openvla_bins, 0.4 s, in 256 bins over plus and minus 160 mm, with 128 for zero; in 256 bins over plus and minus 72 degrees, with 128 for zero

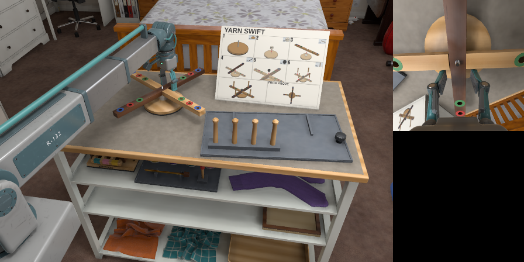R -114 -189 1367, 4 78 62, -70 -42 58, 52. Base. Camera 778, -4 -78 -62

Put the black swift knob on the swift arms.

153 113 99 128 122 123 139 128 128 128
